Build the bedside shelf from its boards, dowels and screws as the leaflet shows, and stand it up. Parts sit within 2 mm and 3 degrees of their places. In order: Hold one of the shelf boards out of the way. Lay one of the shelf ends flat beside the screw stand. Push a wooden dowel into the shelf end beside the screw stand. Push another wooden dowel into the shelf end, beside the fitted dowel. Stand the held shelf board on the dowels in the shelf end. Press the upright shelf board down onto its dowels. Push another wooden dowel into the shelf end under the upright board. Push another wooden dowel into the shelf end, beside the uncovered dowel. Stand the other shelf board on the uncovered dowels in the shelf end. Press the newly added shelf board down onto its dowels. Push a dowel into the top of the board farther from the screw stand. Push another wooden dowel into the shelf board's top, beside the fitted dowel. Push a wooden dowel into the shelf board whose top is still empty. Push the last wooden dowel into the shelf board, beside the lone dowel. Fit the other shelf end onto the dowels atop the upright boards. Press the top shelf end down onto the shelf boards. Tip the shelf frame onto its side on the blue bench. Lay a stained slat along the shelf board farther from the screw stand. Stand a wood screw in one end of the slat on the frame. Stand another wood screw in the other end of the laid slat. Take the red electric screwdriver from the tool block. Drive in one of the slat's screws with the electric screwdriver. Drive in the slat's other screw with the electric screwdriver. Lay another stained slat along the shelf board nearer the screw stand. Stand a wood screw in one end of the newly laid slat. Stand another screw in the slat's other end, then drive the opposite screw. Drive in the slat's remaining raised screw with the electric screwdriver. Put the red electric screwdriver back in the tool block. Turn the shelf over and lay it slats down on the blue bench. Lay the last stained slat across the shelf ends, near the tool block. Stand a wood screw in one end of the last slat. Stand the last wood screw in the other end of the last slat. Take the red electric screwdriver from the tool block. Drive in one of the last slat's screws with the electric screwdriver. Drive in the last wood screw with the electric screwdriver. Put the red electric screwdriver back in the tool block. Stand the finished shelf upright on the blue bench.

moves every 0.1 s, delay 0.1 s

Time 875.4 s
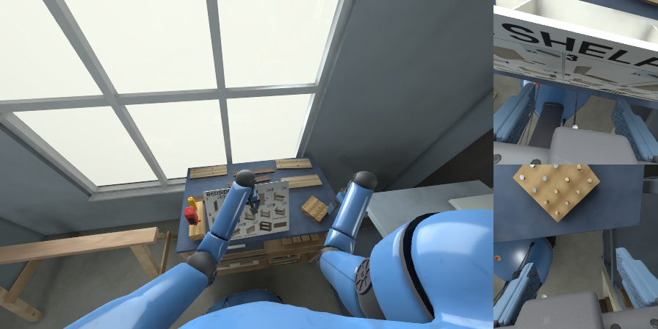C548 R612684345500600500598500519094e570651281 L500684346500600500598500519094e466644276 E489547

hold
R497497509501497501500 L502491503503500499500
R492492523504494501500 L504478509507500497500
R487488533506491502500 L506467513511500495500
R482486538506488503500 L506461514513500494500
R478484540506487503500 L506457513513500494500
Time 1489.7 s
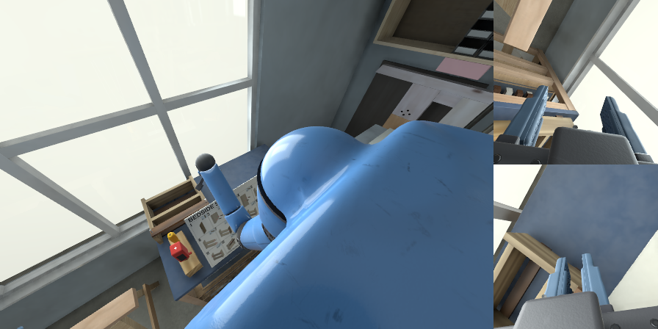C547 R456672386493591541597516482017e504653305 L342655248471587541422454543066e423648205 E445547

L548511528506508490500
L547512529505508489500
L547512530503509488500
L547512530502510488500
L547513530502511488500
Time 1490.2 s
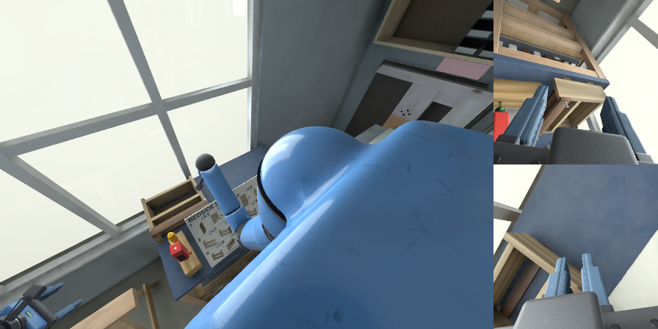C547 R456672386493591541597515482017e504653305 L369661264494586551422464551066e434653206 E445547

L547513530501511487500
L547512529500512487500
R500500500 L547511528499513488500
L547511528498513488500
L546510527498513489500
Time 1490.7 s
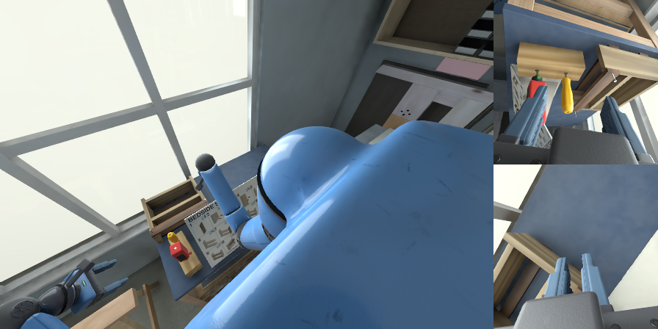C547 R456672386493591541597515482017e504653305 L395667280524583549428481567066e439653209 E445547

L546508525498513490500
L545506522498513491500
L542506520498512492500
L536505516498511494500
L529503512499509495500
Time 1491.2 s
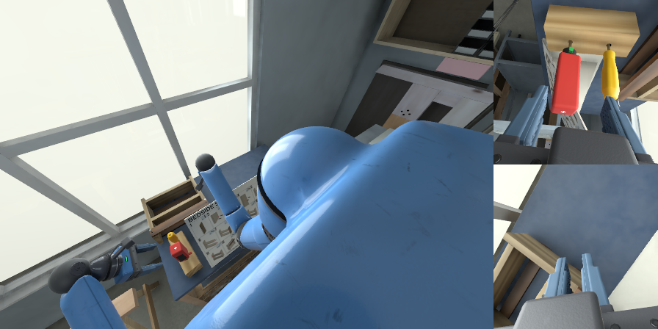C547 R456672386493591541597515482017e504653305 L420672293550579537445496583066e441653215 E445547

L516501506
L505500502500501499500
hold
hold
hold
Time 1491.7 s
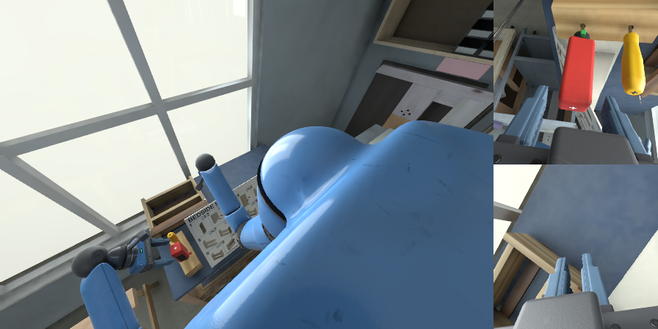C547 R456672386493591541597515482017e504653305 L428673297556577531452500587066e441652218 E445547

hold
L505508502
L510517505
L512519506
L511518506
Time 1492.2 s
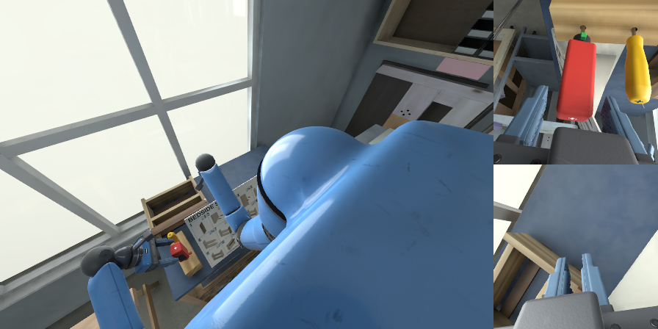C547 R456672386493591541597515482017e504653305 L431678298556577531452500587066e443653217 E445547

L510516505
L509513505
L509512505
L508511504
L505506502
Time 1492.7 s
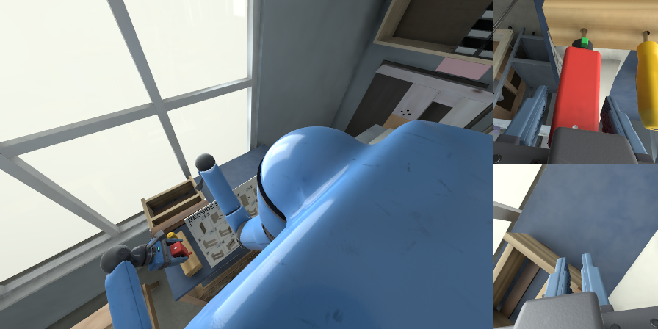C547 R456672386493591541597515482017e504653305 L436686301556577531452500587066e445653216 E445547

hold
L500500500
L500500500500500500460
L500500500500500500460
L500499500500500500460
L500499500500500500460
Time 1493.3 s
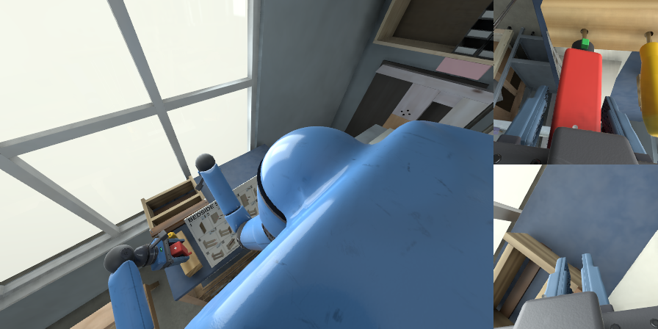C547 R456672386493591541597515482017e504653305 L437687302556577531452500587057e446653216 E445547

L500499500500500500460
L500499500500500500490
L500498500500500500490
L500490500500500500490
L500480500
L500476500
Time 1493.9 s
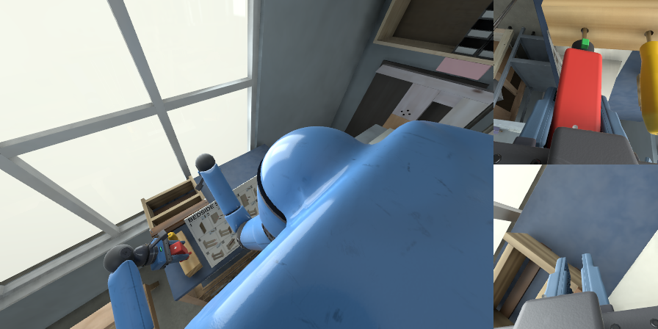C547 R456672386493591541597515482017e504653305 L437686302556577531451500587046e446653216 E445547

L500476499
L500476499
L500476500
L500477500
L500479500
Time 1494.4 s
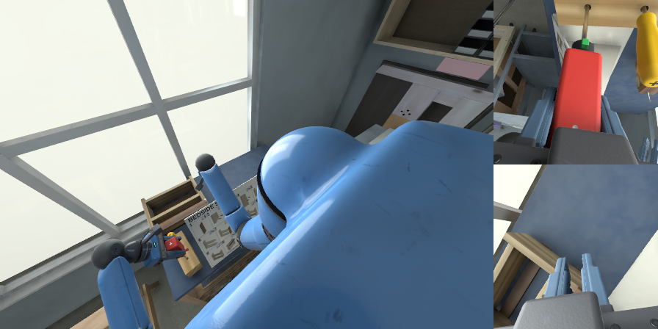C547 R456672386493591541597515482017e504653305 L437673302556577531451500587046e444652219 E445547

L500486500
hold
hold
hold
hold
L501488493503496501500
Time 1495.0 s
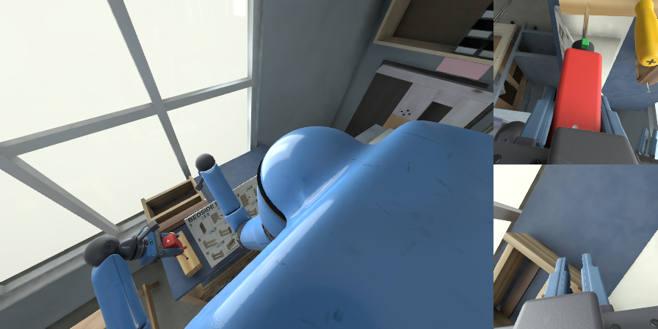C547 R456672386493591541597515482017e504653305 L437667302556577531452500587046e443652220 E445547

L500477487507491503500
L497471486508489504500
L492470488507487504500
L482472497506485503500
L472477508504484501500
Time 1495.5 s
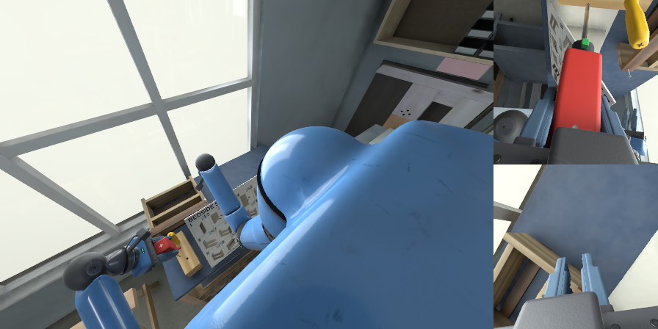C547 R456672386493591541597515482017e504653305 L435656296545575548438488577046e447654213 E445547

L463484519501484500500
L457490527499485499500
L456494531498486497500
L457497533498487497500
L460498533497489497500
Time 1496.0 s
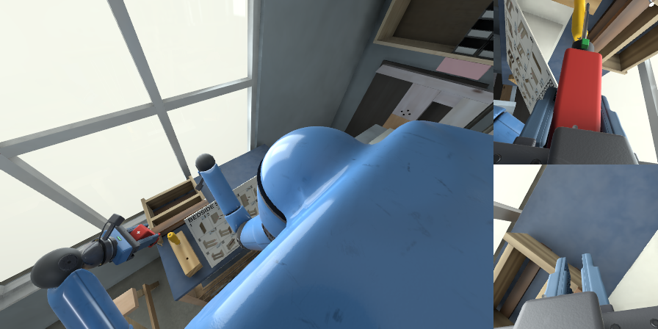C547 R456672386493591541597515482017e504653304 L415648307530574560418488556046e438650221 E445547

L461498534496489496500
L462497536496489495500
L465499535497490496500
L477505523498494498500
L490511510499497499500
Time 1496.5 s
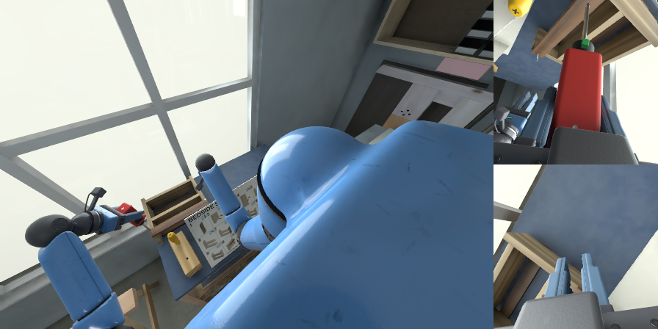C547 R456672386493591541597515482017e504653305 L393648327524576560408499538046e425638236 E445547

L498508502
hold
L502498499
hold
hold
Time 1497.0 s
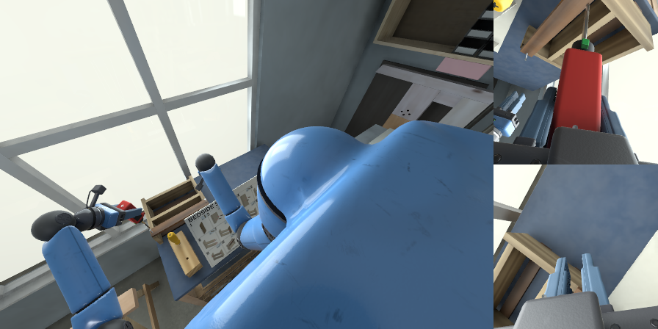C547 R456672386493591541597515482017e504653305 L390651329523576560407500536046e424637238 E445547

hold
L500499500
L500499500
hold
hold
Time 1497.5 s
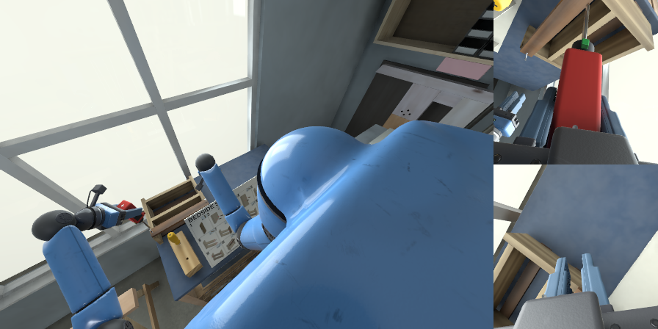C547 R456672386493591541597515482017e504653304 L390651330523576560407500536046e424637237 E445547

hold
hold
L500499499498500501500
L501500498496500501500
L501499498
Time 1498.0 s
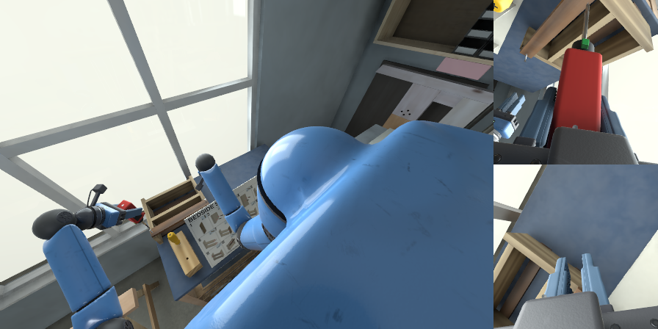C547 R456672386493591541597515482017e504653305 L390651329523578558407500536046e424636238 E445547

hold
hold
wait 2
L501499499
L501499498
hold
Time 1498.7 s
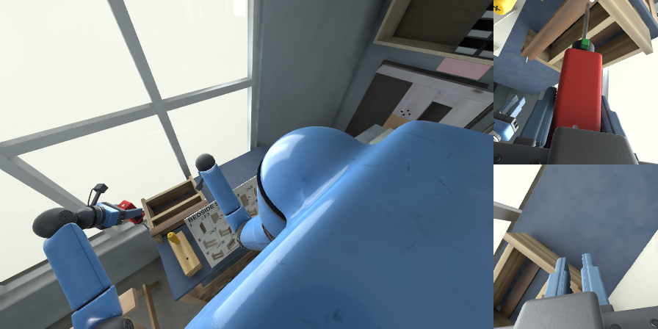C547 R456672386493591541597515482017e504653305 L390651329523579557407501536046e424636238 E445547

hold
hold
L499500501
L499501502
L499501502
L499501501500500501500
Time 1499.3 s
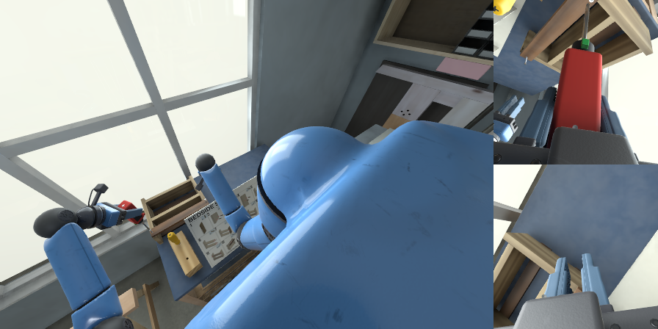C547 R456672386493591541597515482017e504653305 L390652330523579557407501536046e423636238 E445547

L499502500
L500502500
hold
L501499499
hold
hold
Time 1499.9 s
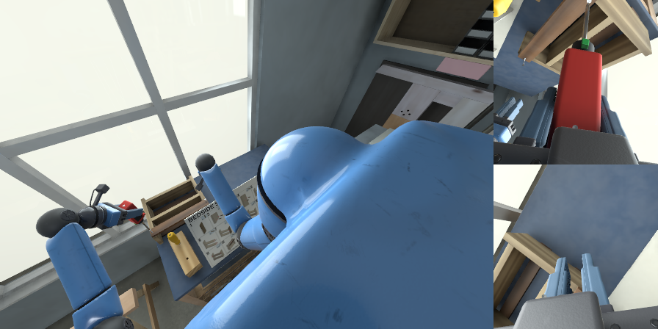C547 R456672386493591541597515482017e504653305 L390653330522579557407500536046e424636238 E445547

hold
L500500499
L500502499
L501503500
L500503500
L500504500
hold
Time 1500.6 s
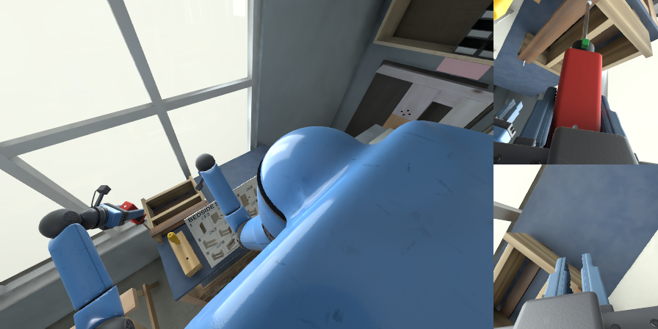C547 R456672386493591541597515482017e504653305 L390655330522579557407500536046e424637238 E445547

hold
hold
hold
hold
hold
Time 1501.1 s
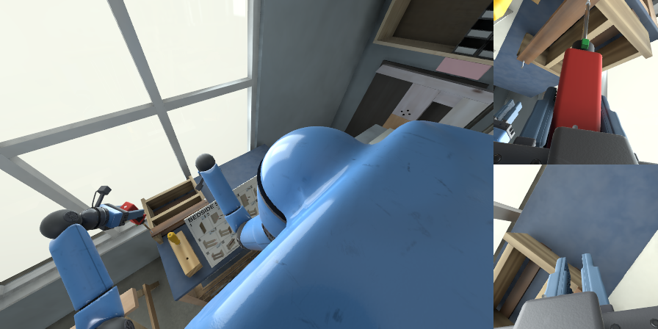C547 R456672386493591541597515482017e504653305 L390656330522579557407500536046e424637238 E445547

hold
L500501500
L500502499
L500503499
L500504500
